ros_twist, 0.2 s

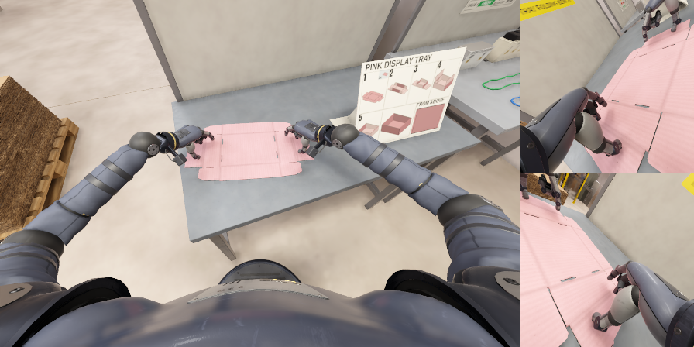R 604 -144 29, 27 19 -94, 76 56 33, 49, tips 17 3 122, 15 91 125, 6 44 74, -10 40 66, -22 39 59. L 584 200 31, 27 -18 -95, -76 56 -32, 50, tips 14 -3 123, 15 -92 126, 6 -44 74, -10 -40 66, -21 -39 60. Base. Camera 118 -1 554, 55 -1 -84, -2 -100 0

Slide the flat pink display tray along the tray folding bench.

right_twist: {linear: {x: -0.069, y: -0.023, z: 0.001}, angular: {x: 0.00, y: 0.00, z: 0.00}}
right_gripper: {position: 0.062}
right_thumb: {thumb_x: -0.002, thumb_y: -0.011, thumb_z: 0.000}
right_index: {index_x: 0.000, index_y: 0.000, index_z: 0.000}
right_middle: {middle_x: 0.000, middle_y: 0.000, middle_z: 0.000}
right_ring: {ring_x: 0.000, ring_y: 0.000, ring_z: 0.000}
right_little: {little_x: 0.000, little_y: 0.000, little_z: 0.000}
left_twist: {linear: {x: -0.036, y: -0.022, z: -0.003}, angular: {x: 0.00, y: 0.00, z: 0.00}}
left_gripper: {position: 0.056}
left_thumb: {thumb_x: -0.004, thumb_y: -0.005, thumb_z: -0.002}
left_index: {index_x: 0.000, index_y: 0.000, index_z: 0.000}
left_middle: {middle_x: 0.000, middle_y: 0.000, middle_z: 0.000}
left_ring: {ring_x: 0.000, ring_y: 0.000, ring_z: 0.000}
left_little: {little_x: 0.000, little_y: 0.000, little_z: 0.000}
cmd_vel: {linear: {x: 0.000, y: 0.000}, angular: {z: 0.00}}
